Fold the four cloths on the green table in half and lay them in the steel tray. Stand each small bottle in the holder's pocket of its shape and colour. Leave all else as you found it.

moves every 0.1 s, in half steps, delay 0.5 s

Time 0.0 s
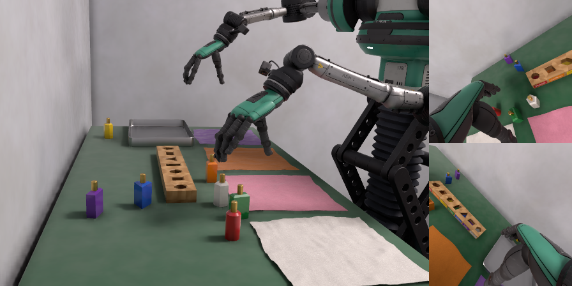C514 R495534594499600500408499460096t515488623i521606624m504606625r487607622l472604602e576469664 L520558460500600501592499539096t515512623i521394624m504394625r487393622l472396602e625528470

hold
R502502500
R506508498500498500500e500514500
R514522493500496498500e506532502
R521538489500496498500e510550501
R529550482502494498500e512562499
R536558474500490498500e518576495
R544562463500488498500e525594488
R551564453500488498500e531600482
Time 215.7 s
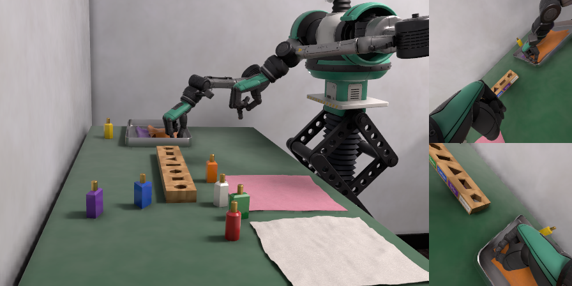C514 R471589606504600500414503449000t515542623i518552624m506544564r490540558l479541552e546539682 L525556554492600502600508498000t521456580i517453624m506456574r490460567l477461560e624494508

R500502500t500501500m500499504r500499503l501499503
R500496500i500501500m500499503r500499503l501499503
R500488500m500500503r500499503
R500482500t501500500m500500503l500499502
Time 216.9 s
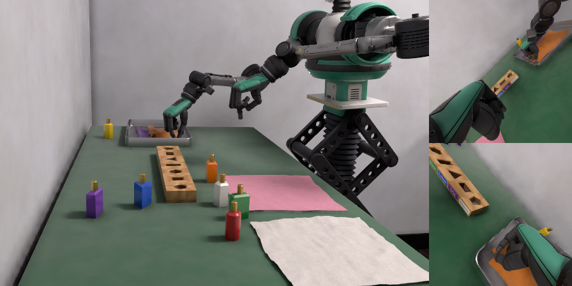C514 R471586606504600501414504449000t515539624i516555625m506543572r490540564l479539558e546538683 L525556554492600502600508498000t521456580i517453624m506456574r490460567l477461560e624494508

R514490506t500494500i499506500
R514496504499500502500
R507498502
Ri500501500
R500504500
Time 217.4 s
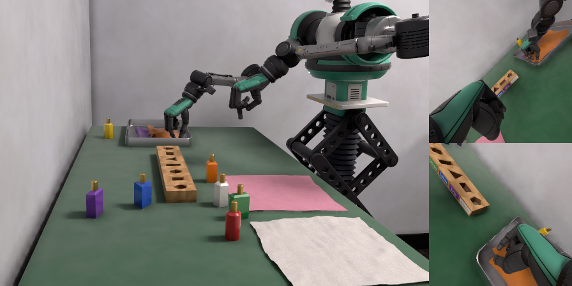C514 R472585606502600501414502449005t515532624i516561625m506544574r490540566l478539559e546539684 L525556554492600502600508498000t521456580i517453624m506456574r490460567l477461560e624494508

R500506500
R500506500
R500506500
hold
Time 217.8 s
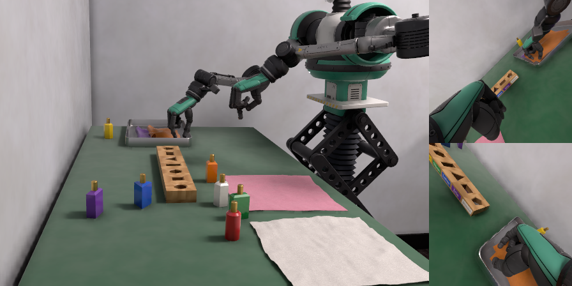C514 R474584607500600500414500449011t515528624i515565625m506544574r490540566l478539559e547540687 L525556554492600502600508498000t521456580i517453624m506456574r490460567l477461560e624494508

hold
hold
R502506501
R502512501
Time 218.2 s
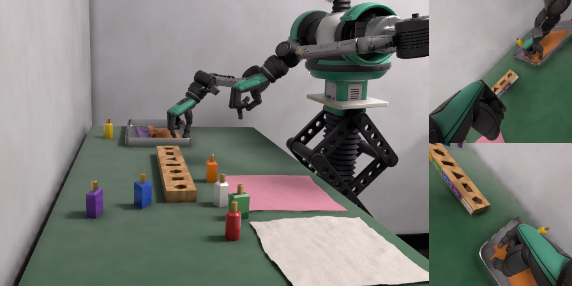C514 R474585607500600500414500449011t515528624i515565625m506544574r490540566l478539559e547540687 L525556554492600502600508498000t521456580i517453624m506456574r490460567l477461560e624494508

R502514501
R502514501
R500512500
R500510500
hold
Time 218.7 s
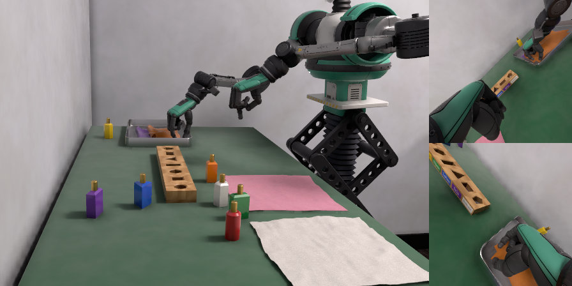C514 R474586607500600500414500449011t515528624i515565625m506544574r490540566l478539559e548541687 L525556554492600502600508498000t521456580i517453624m506456574r490460567l477461560e624494508

hold
Rt501501500i500500501
Rt500504500i500497500
Ri500496500
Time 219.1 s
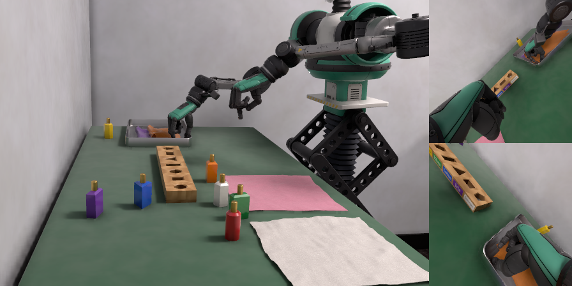C514 R474589607500600500414500449011t515528624i515565625m506544574r490540566l478539559e548541687 L525556554492600502600508498000t521456580i517453624m506456574r490460567l477461560e624494508

Rt500504500i500495500
Rt500504500
Ri501495500
Rt500504500i501495500
Rt500502500i500497500
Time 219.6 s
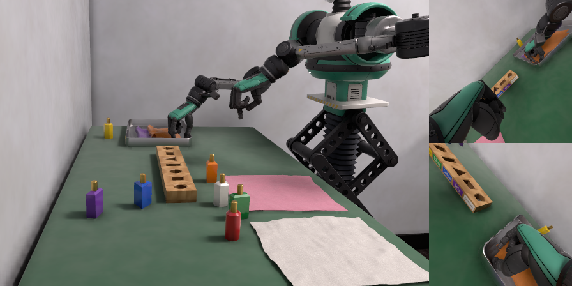C514 R474589607500600500414500448009t515529624i515564625m506543574r490540566l478539559e548541687 L525556554492600502600508498000t521456580i517453624m506456574r490460567l477461560e624494508

Rt501511497i502487496m500500499r500500499
Rt503523490i505475488m500500497r500500497l501500497
Rt503525489i505474487
Rt502518492i503482491m500500497r500500497
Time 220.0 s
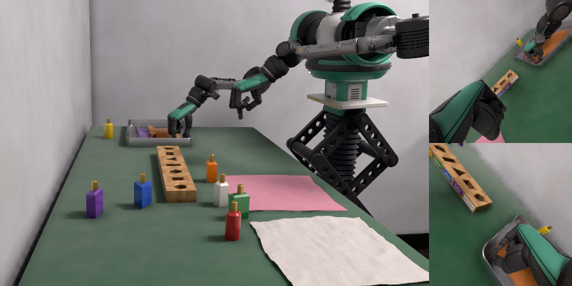C514 R474589607500600500414499448003t515534624i515560626m506543574r490540566l478539559e548541687 L525556554492600502600508498000t521456580i517453624m506456574r490460567l477461560e624494508

R499504502t501510496i502490495m500500497r500500497l501500498
R498504501t500495502i499505502m500500503r500500502l500500502
Rt500498501i498502501r499500504l500500503
R498504501t501503499i500497499m500500502r499500502l500500502
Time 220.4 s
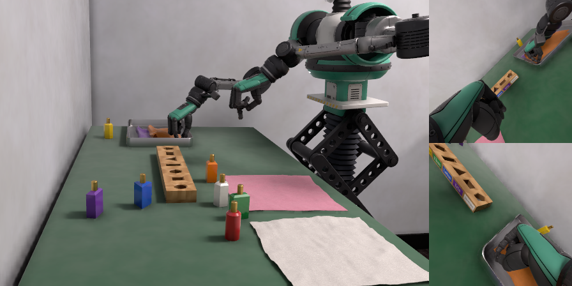C514 R474589607500600500414500449000t516542623i517551624m506544573r490540565l479539558e548541687 L525556554492600502600508498000t521456580i517453624m506456574r490460567l477461560e624494508

R496506501t501509497i501493497m500500497r500500497l500500498
Rt501507498i501494498r500500497
Rm500500497r500500497
R499504502m500500497r500500497l501501498
